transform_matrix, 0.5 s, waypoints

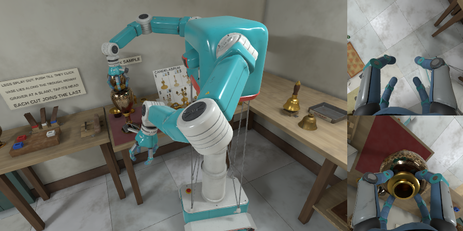R 519 -224 312, 0 0 -100, 99 11 0, 64, tips 0 -40 123, 36 0 122, 0 37 123, -42 0 122. L 394 282 204, 34 -1 -94, 42 -90 16, 56, tips 0 35 123, 34 0 123, 0 -34 123, -34 0 123. Base. Camera 294 861 735, -6 -85 -53, -99 12 -9
right matrix: -0.106 0.994 0.004 0.519 0.994 0.106 -0.001 -0.224 -0.001 0.004 -1.000 0.312; gripper: 0.064; thumb: 0.000 -0.040 0.123; index: 0.036 0.000 0.122; middle: 0.000 0.037 0.123; ring: -0.042 0.000 0.122
left matrix: 0.844 0.416 0.339 0.394 0.444 -0.896 -0.007 0.282 0.301 0.157 -0.941 0.204; gripper: 0.056; thumb: 0.000 0.035 0.123; index: 0.034 0.000 0.123; middle: 0.000 -0.034 0.123; ring: -0.034 0.000 0.123
base: 0.000 0.000 0.000

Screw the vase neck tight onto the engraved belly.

right matrix: -0.106 0.994 0.009 0.517 0.994 0.106 0.002 -0.227 0.001 0.009 -1.000 0.336; gripper: 0.078; thumb: 0.000 -0.045 0.123; index: 0.045 0.000 0.122; middle: 0.000 0.045 0.123; ring: -0.046 0.000 0.122
